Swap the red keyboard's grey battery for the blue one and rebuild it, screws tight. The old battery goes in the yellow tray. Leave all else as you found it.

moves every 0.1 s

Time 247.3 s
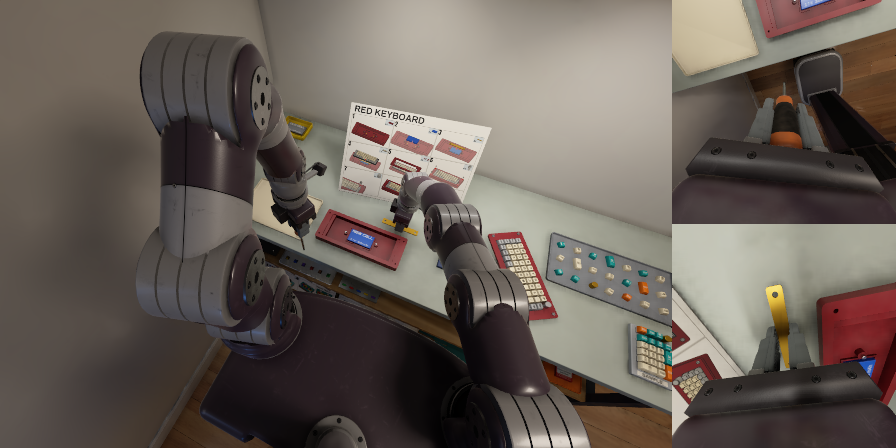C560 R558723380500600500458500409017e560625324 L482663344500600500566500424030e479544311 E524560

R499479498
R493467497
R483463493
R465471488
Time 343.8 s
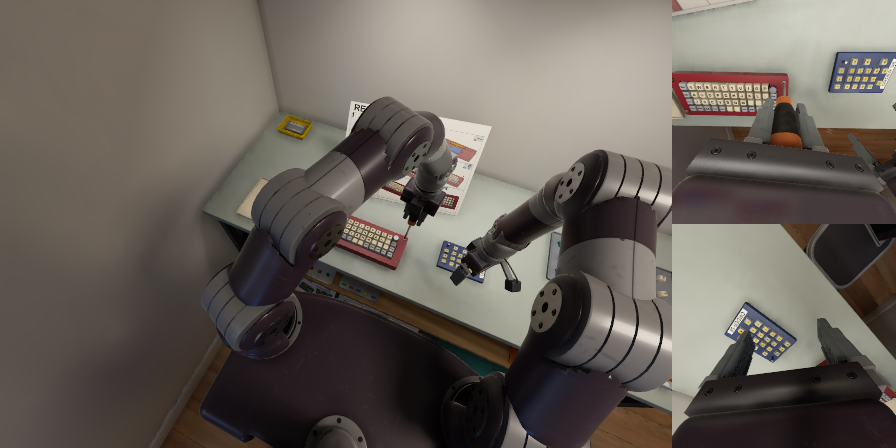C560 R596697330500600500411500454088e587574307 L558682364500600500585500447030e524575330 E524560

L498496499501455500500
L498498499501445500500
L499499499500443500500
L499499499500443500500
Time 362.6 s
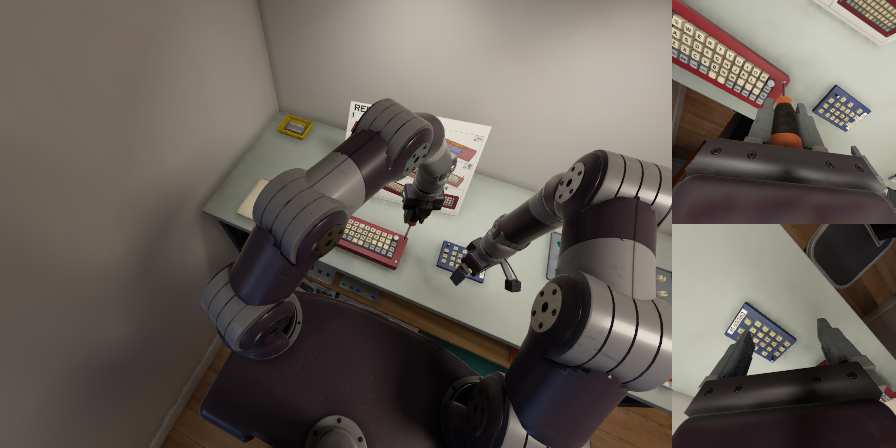C560 R596697331500600500411500454088e587574307 L558684364500600500600500491030e524576330 E524560

L499502499500513500500
hold
hold
L499499499501499500500
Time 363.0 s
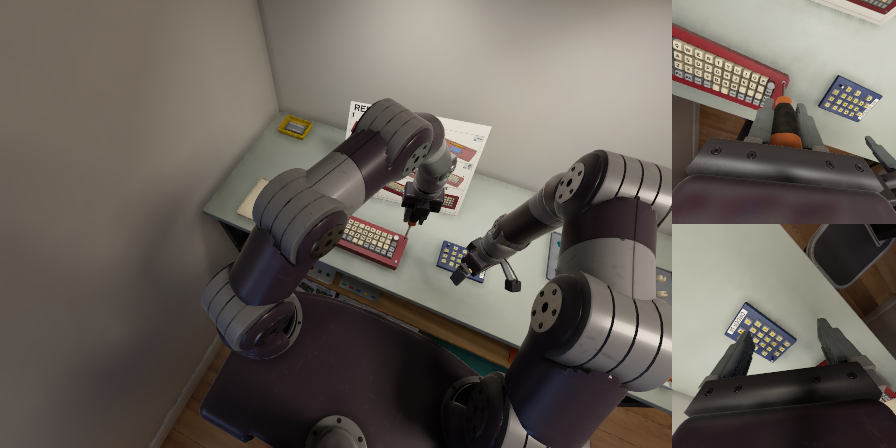C560 R596697331500600500411500454088e587574307 L558684364500600499598500481030e524576330 E524560

L499495499501497500500
L499486500500497500500
L498478499500496500500
L497480496500484500500
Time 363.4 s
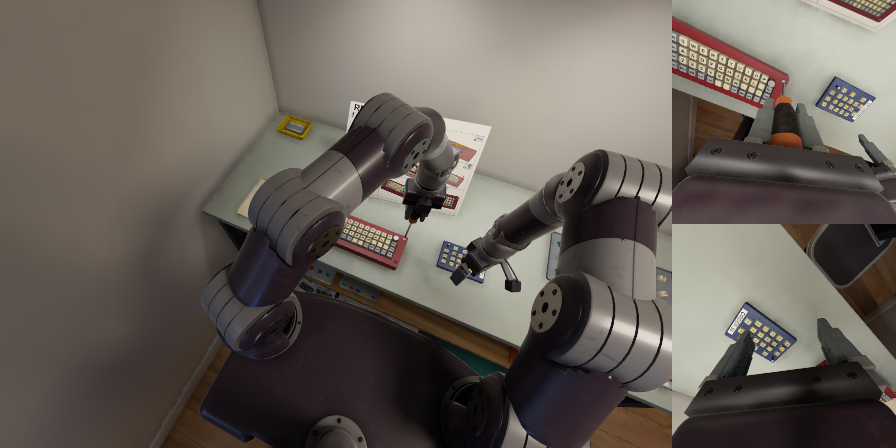C560 R596697330500600500411500454088e587574307 L558679364500600500599500487030e523572329 E524560

L497486493500469500500
L496493492500458500500
L495498491500452500500
L495499491500449500500
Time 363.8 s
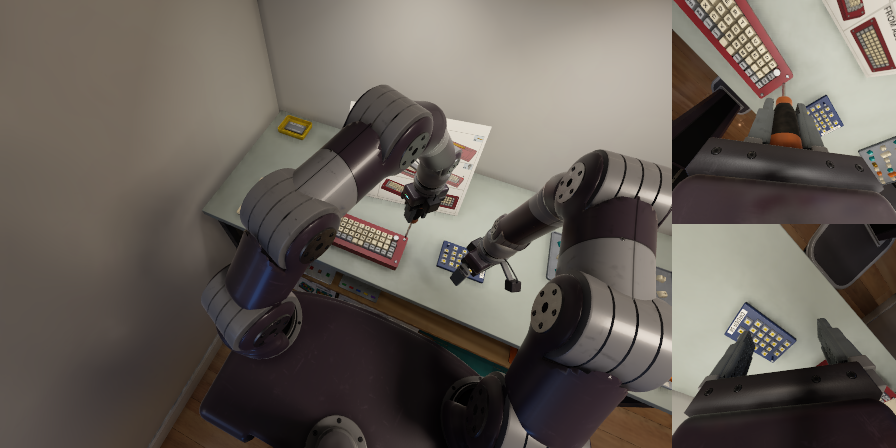C560 R596697330500600500411500454088e587574307 L557675361500600500590500544030e522569326 E524560

L495500491499449500500
L495499491500449500500
L495499490500449500500
L495499490500449500500
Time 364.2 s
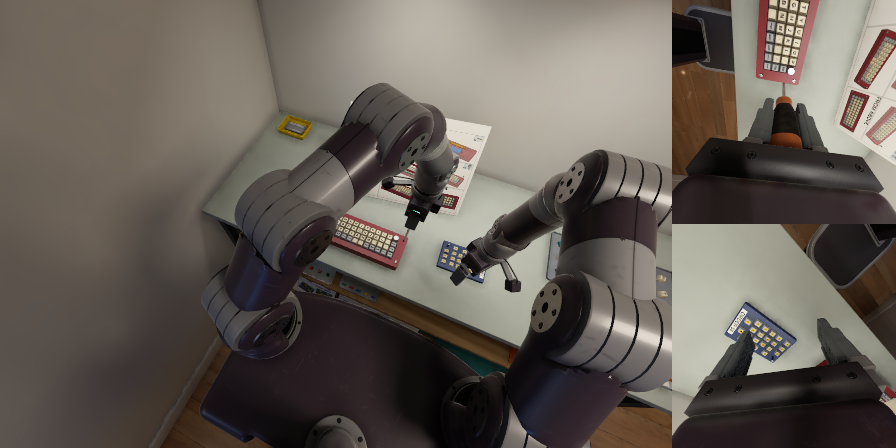C560 R596697330500600500411500454088e587574307 L555675357500600500532500595030e521567325 E524560

L495499490499449500500
L495500491500449500500
L495500491500448500500
L495499491500448500500
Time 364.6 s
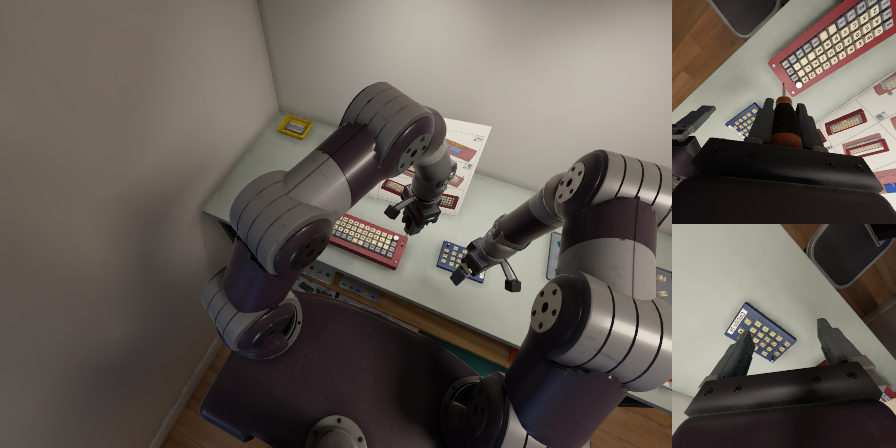C560 R596697330500600500411500454088e587574307 L553676353500600500455500590030e520565323 E524560

L494499490499449500500
L495499490500449500500
L495499490500449500500
L495499491500449500500
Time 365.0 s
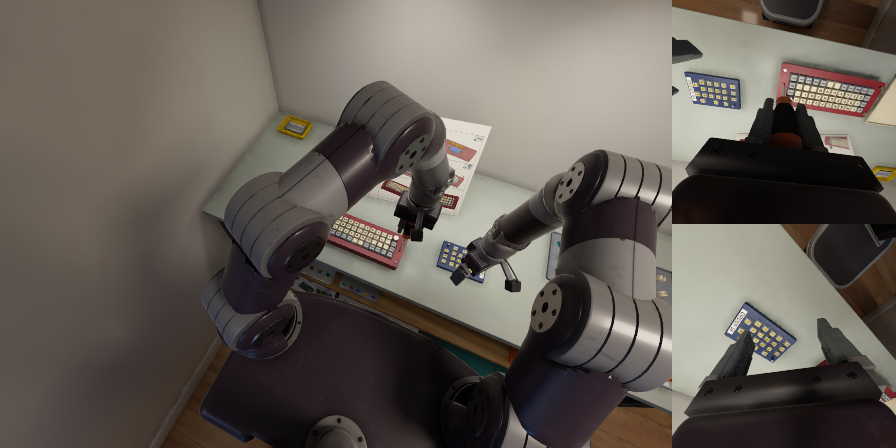C560 R596697330500600500411500454088e587574307 L552676349500600500405500532030e520563321 E524560

L495499491500449500500
L495500491500453500500
L496499492500458500500
L497499494500468500500
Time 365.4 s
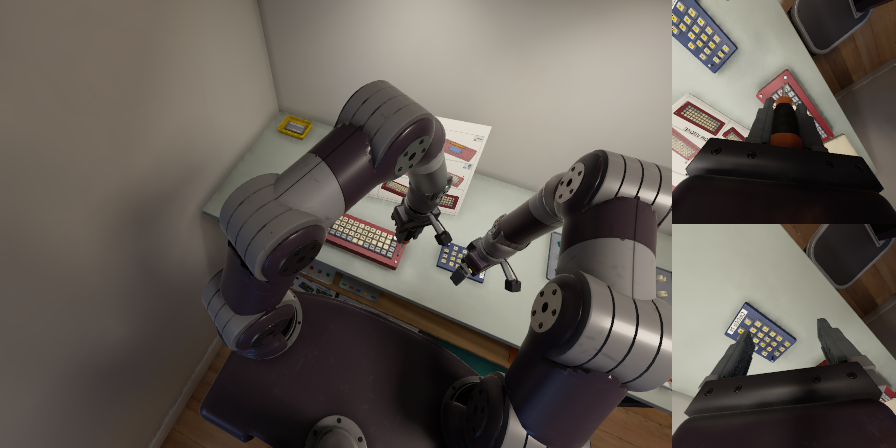C560 R596697330500600500411500454088e587574307 L550676346500600500408500462030e519562319 E524560

L497499496500478500500
L498499497500487500500
L499499498500494500500
hold
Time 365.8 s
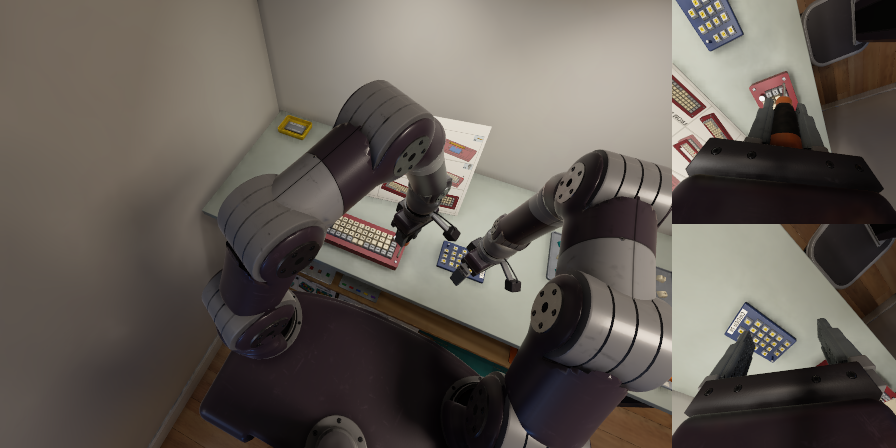C560 R596697330500600500411500454088e587574307 L550676345500600500419500442030e519562319 E524560

hold
L498499499500500500500
hold
hold
hold
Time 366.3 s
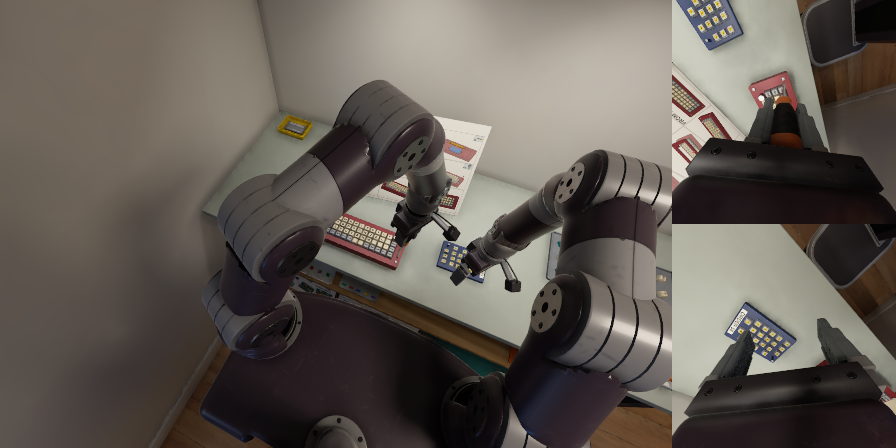C560 R596697330500600500411500454088e587574307 L549676345500600500419500442030e519562319 E524560

L499505499500502500500
L499511499500505500500
L500512499500506499500
L500511500501506499500
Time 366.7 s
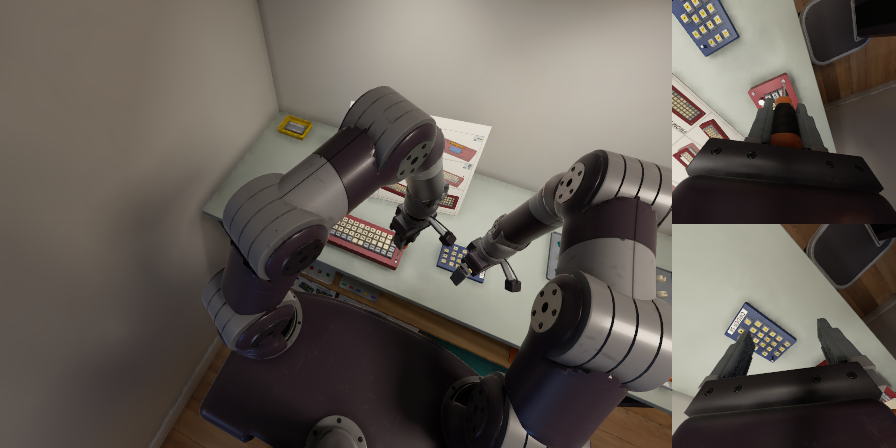C560 R596697330500600500411500454088e587574307 L549680345500600500415500447030e520564320 E524560

L499510500
L499508499500505500500
L499504499500525500500
L498503499500546500500
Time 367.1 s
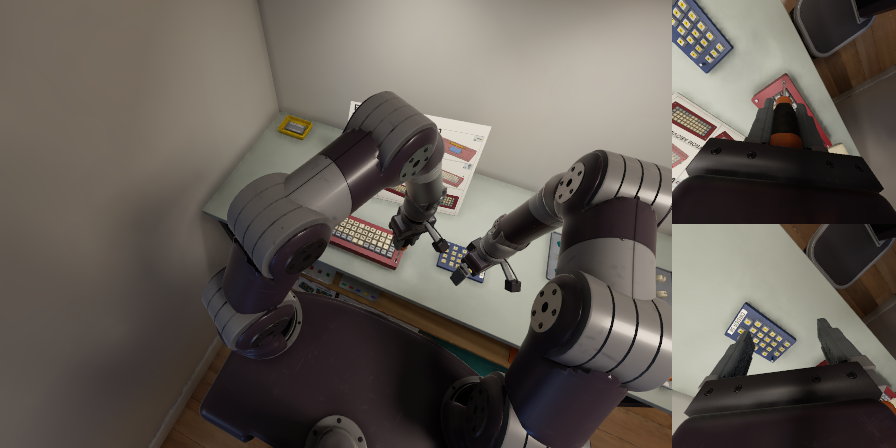C560 R596697331500600500411500454088e587574308 L550683345500600500404500473030e522567321 E524560

L498502499500555500500
L498502499500556500500
L498502499500557501500
L498502499500557501500
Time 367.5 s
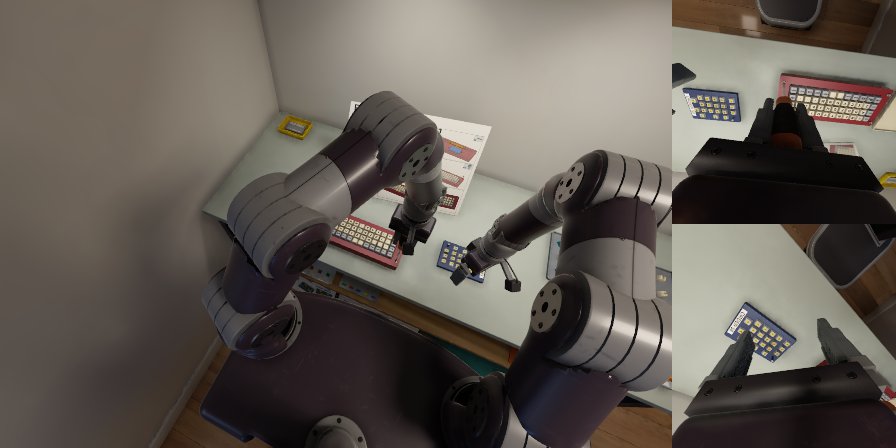C560 R596697331500600500411500454088e587574308 L550683345500600500417500555030e522567321 E524560

L498502499500557500500
L498502499500557500500
L498502499500557500500
L498502499501558501500
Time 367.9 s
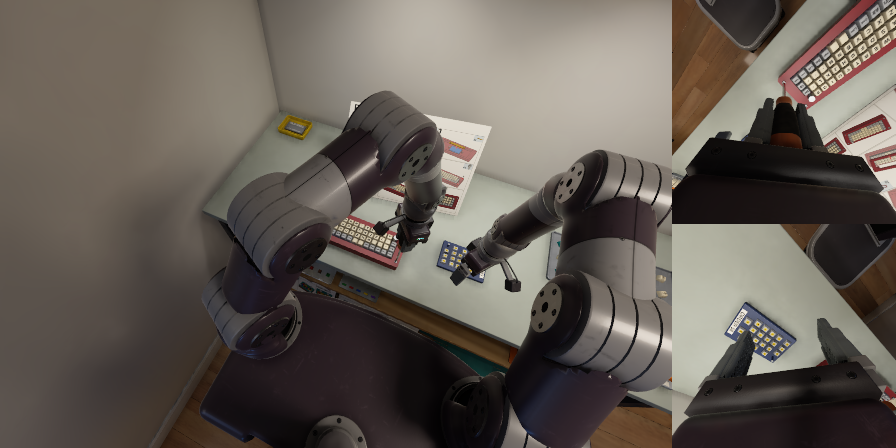C560 R596697331500600500411500454088e587574307 L550683345501600500488500599030e522567321 E524560

L498502499501558501500
L498502500500557500500
L498502500500557500500
L498502500501557500500
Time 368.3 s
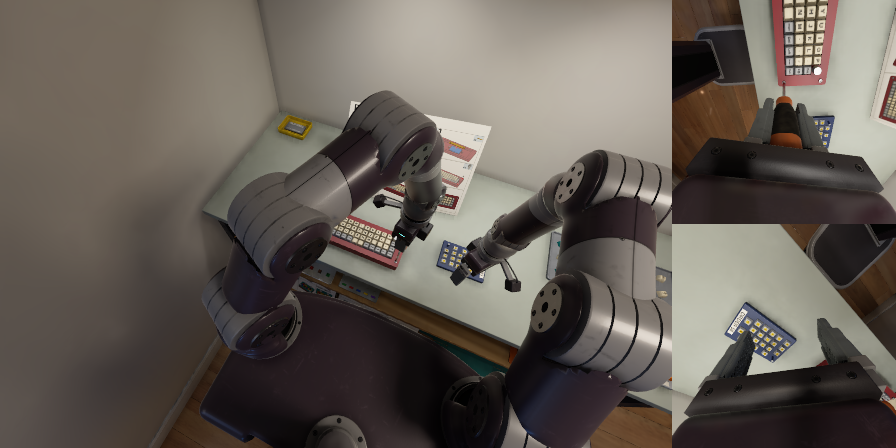C560 R596697331500600500411500454088e587574308 L550683345501600499568500573030e522567321 E524560

L498502499501557500500
L499502499501557500500
L499502500501557500500
L498502500501557500500
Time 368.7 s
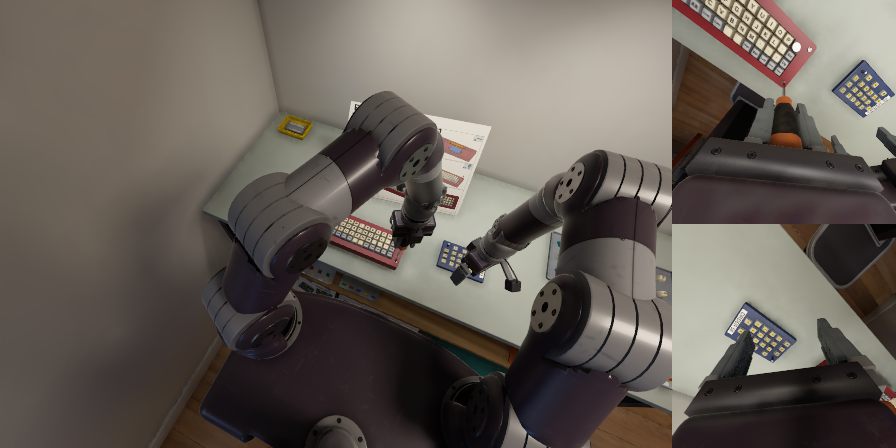C560 R596697331500600500411500454088e587574308 L550683345500600500600500495030e522567321 E524560

L498502500501557500500
L499502500501554500500
L499502500501533500500
L499502500501512500500
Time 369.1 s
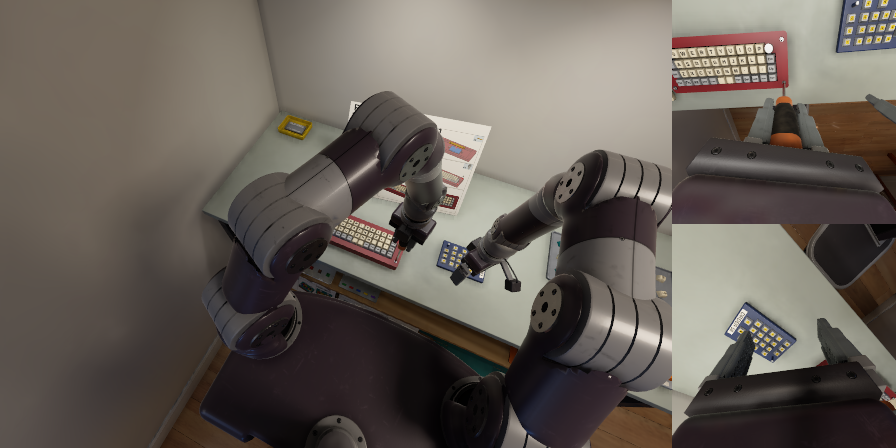C560 R596697331500600500411500454088e587574308 L550683345500600500579500438030e522567321 E524560

hold
hold
L498497500
L498494500500495500500
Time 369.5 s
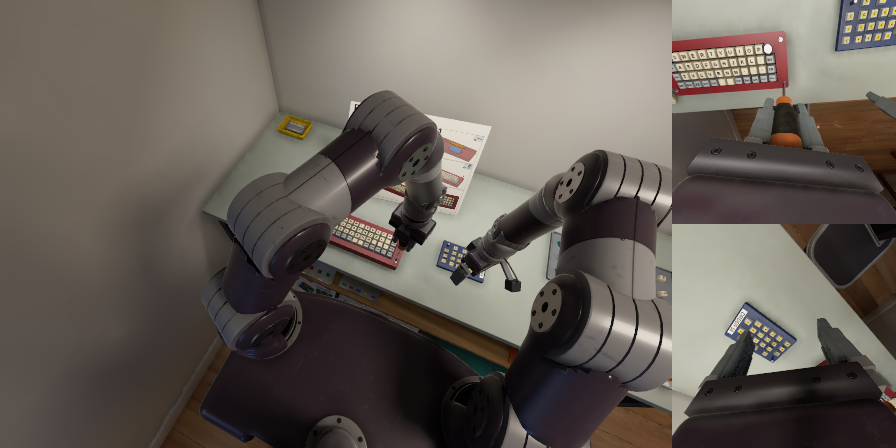C560 R596697331500600500411500454088e587574307 L550682345500600500579500438030e521566321 E524560

L499494500500475500500
L499496499501455500500
L499498498501445500500
L499499499500443500500
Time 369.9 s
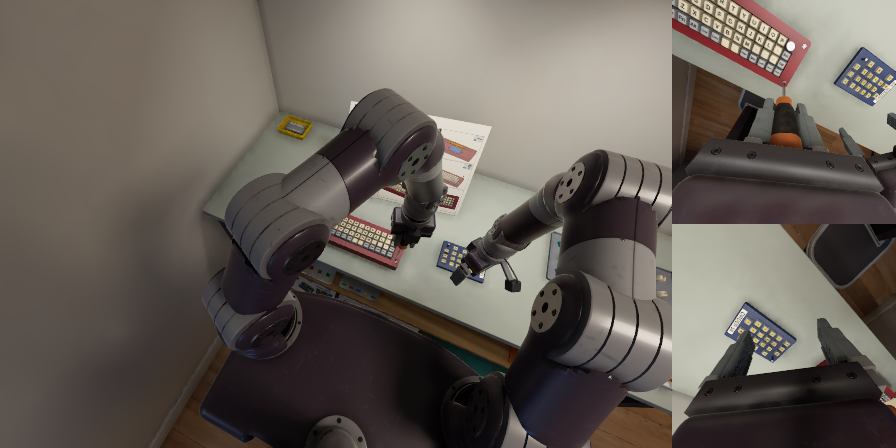C560 R596697330500600500411500454088e587574307 L550681345500600501600500502030e521565320 E524560

L499499499500444500500
L499499500500444500500
L499499499500443500500
L499499499500443500500
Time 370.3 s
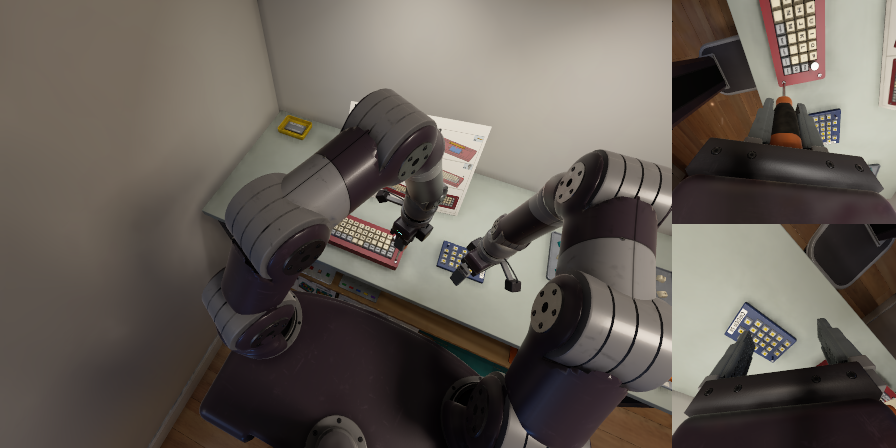C560 R596697330500600500411500454088e587574307 L549681345500600500563500577030e521565320 E524560

L499499499500443500500
L500499499500443500500
L500499499500443500500
L499499499500443500500
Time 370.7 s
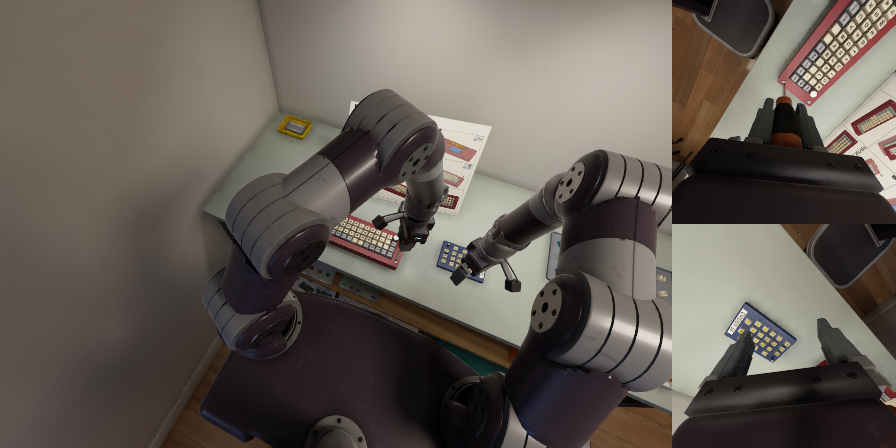C560 R596697330500600500411500454088e587574307 L550681345500600500482500598030e521566320 E524560

L499499499500443500500
L499499499500443500500
L499499499500443499500
L499499500500443499500
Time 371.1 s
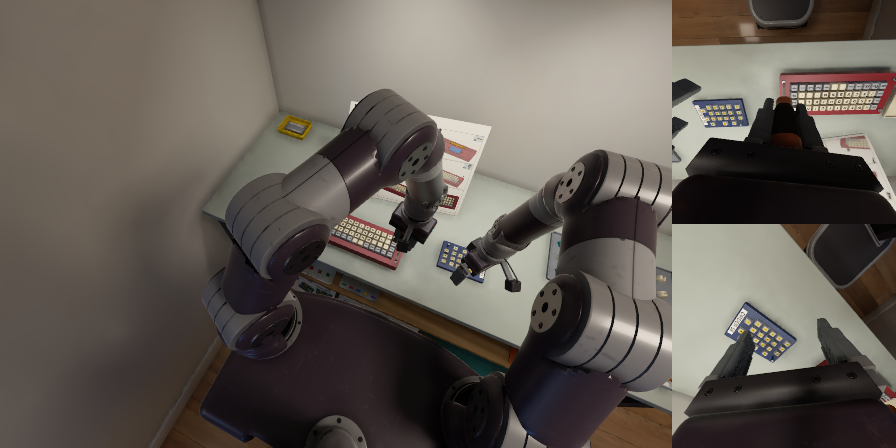C560 R596697330500600500411500454088e587574307 L550681345500600500413500549030e521565320 E524560

L499499500500443500500
L499499499500443500500
L500499499500443500500
L500499499500443500500
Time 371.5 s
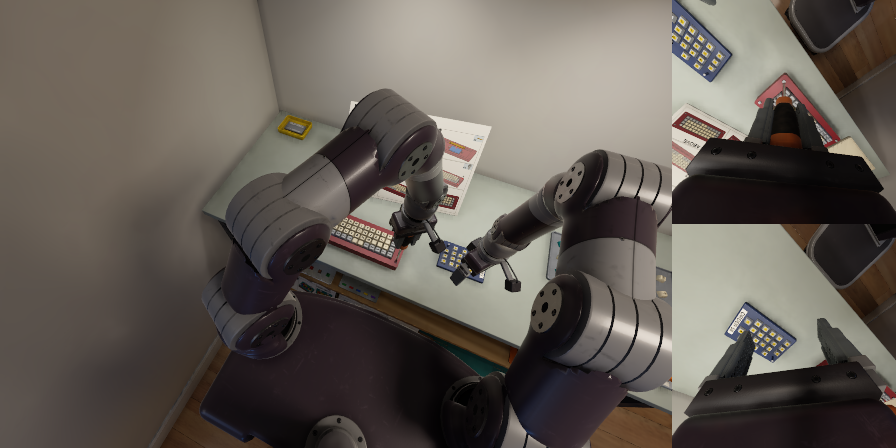C560 R596697330500600500411500454088e587574307 L550681345500600500406500465030e521566320 E524560

L499499499500443500500
L499500499501447500500
L499504499501467500500
L499507499500493500500
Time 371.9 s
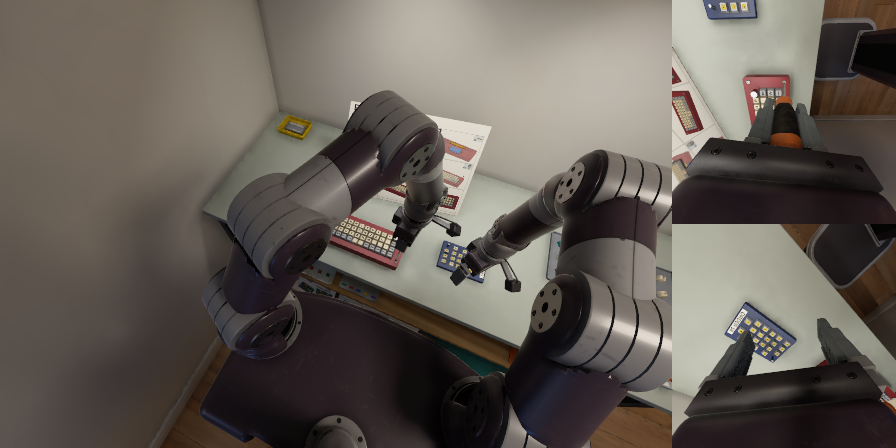C560 R596697330500600500411500454088e587574307 L550683345500600500444500417030e522566320 E524560

L499505500500523500500
L499502499500546500500
L499502499500555500500
L499502500500558500500
